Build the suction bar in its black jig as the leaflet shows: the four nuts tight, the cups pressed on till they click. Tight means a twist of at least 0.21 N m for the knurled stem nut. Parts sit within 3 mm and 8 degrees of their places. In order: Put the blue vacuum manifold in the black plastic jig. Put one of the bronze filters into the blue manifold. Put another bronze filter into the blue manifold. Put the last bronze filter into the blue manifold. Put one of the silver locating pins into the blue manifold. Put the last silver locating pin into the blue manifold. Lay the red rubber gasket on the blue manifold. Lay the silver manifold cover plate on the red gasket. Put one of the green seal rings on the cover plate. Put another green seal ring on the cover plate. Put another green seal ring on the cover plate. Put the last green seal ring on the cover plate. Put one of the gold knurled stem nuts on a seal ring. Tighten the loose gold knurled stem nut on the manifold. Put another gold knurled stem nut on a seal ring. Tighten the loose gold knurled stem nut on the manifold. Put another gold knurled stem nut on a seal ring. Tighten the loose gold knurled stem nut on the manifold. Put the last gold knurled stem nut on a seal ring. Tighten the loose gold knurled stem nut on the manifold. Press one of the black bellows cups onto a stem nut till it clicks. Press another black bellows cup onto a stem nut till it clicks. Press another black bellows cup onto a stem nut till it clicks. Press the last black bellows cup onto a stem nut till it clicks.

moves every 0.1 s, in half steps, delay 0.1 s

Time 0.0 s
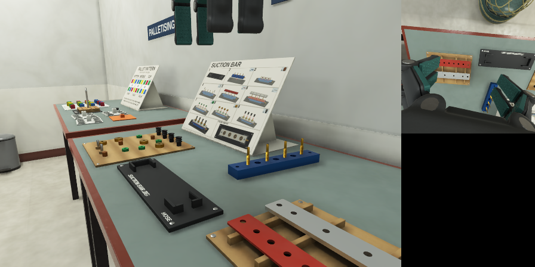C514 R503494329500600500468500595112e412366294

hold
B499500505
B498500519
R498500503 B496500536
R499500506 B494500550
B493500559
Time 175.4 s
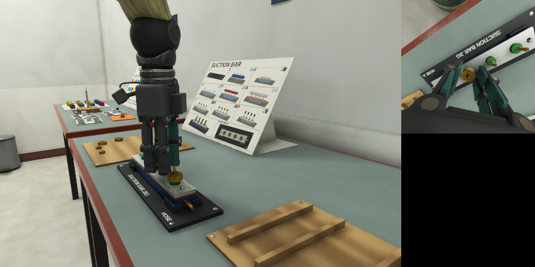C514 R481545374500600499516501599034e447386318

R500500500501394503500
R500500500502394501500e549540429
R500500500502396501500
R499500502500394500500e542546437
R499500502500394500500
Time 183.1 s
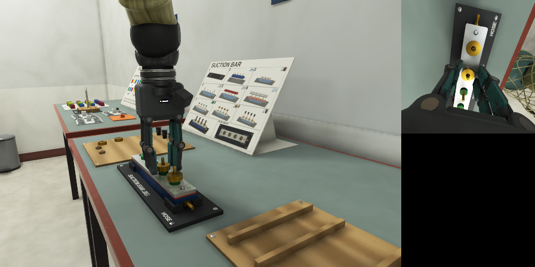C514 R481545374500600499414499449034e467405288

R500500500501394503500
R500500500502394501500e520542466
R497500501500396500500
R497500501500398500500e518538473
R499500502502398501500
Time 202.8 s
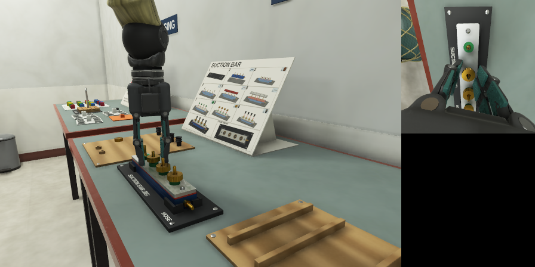C514 R474545385500600499597500524034e445387326

R500500500499396502500e554532437
R500502500499392502500
R500500500502394501500e552540436
R499498502502394501500
R500500500500392500500e548546442
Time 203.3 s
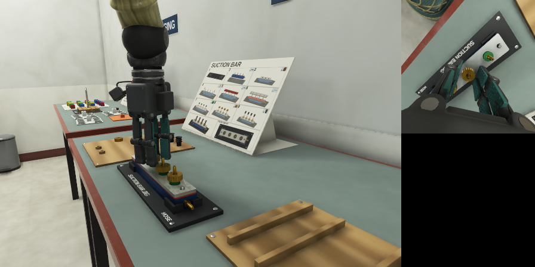C514 R474545385500600499538501593034e458395310

R500500500499392502500
R500502500499394502500e538548451
R499500502502394501500
R497500501502392501500e532546458
R497498501499392502500
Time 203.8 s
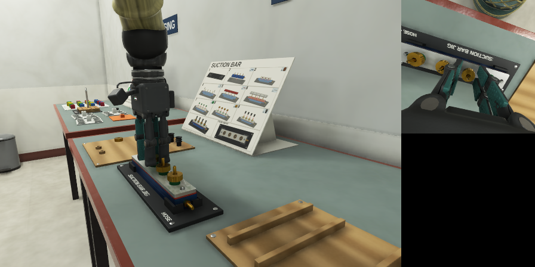C514 R474545385500600499439501579034e469408296

R500500500499396502500e527542470
R499500502502398501500
R500502500502398501500e521538473
R498500499500398500500
R499500502500398500500e516534481
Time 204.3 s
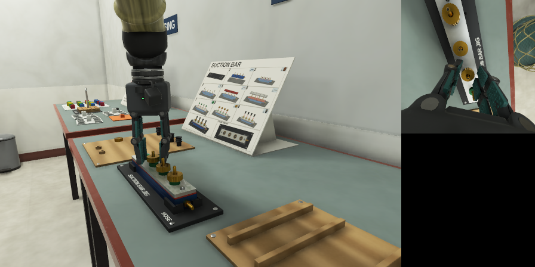C514 R474545385500600499400500490034e476419287

R499500502499398502500
R500500500501398503500e514532480
R500500500502398501500
R498500499500398500500e512528484
R497500501500398500500
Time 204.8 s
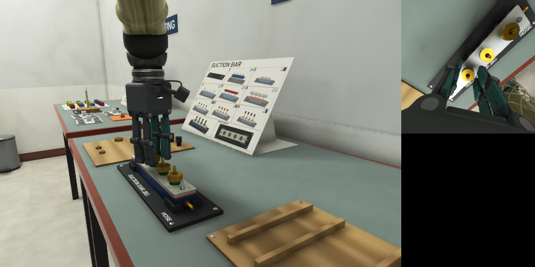C514 R474545385500600499462499407034e481429281

R499500502502398501500e510526487
R500500500501398503500
R500500500499398502500e509524489
R499500502500398500500
R499500502502398501500e506522490
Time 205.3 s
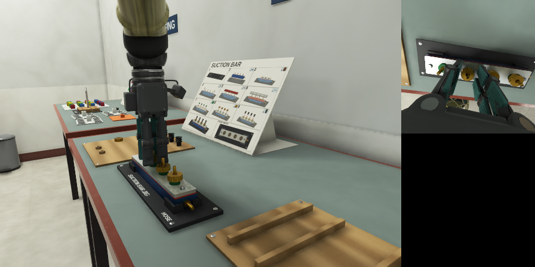C514 R474545385500600499548499412034e483434279

R498500499502398501500
R500500500500410500465e506518490
R500498500500446500500
R499500502500478500500
hold
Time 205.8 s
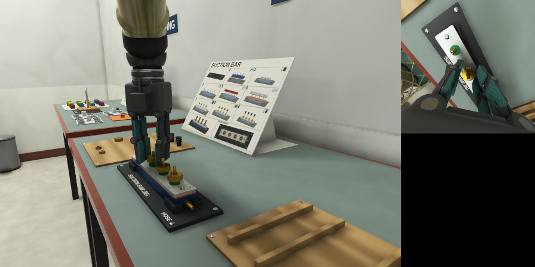C514 R474545385500600499597500476025e484439276

hold
hold
hold
R500500500500544500500
R500500500500588500500e495484504
R500500500498602499500
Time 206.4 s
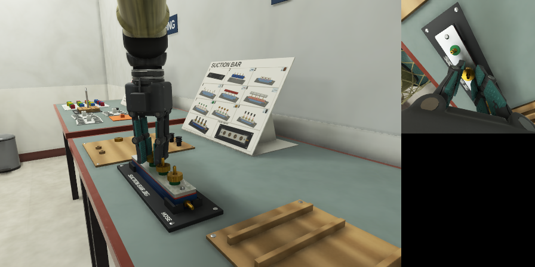C514 R474545385500600499594500465024e484438277

R500500500498602499500e494482510
R500500500498602499500
R500500500499602497500e494480510
R500500500499602497500
R500500500498602499500e491474515
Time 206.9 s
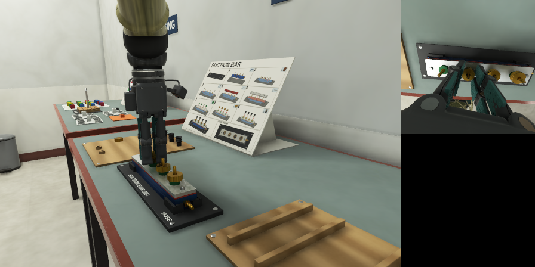C514 R474545385500600500523500403024e482433279

R500500500498604499500e491476515
R500500500498604499500
R500500500498602499500e488472521
R500500500498602499500
R498500499498602499500e486472520
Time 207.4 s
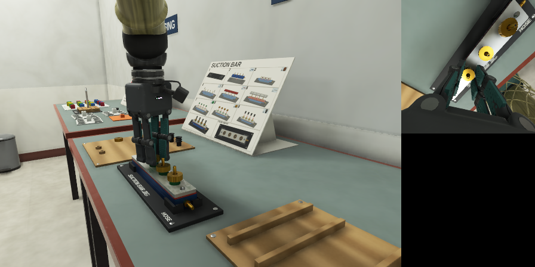C514 R474545386500600500431500427024e479426283

R498500499498602499500
R498498499497602501500e484468523
R498498499497602501500e484468523
R498498499498604499500e482464527
R498498499498606499500
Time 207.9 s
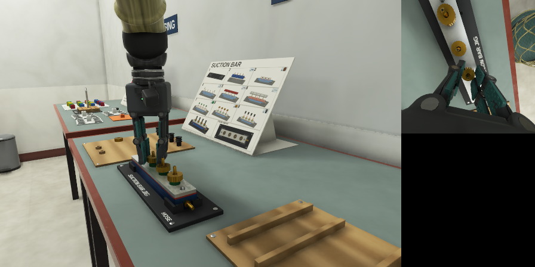C514 R474545386500600500401500517024e475417288

R498498499498606499500e473458533
R498498499498606499500
R498498499498608499500e468456542
R498498499498608499500
R497498501498606499500e460452553
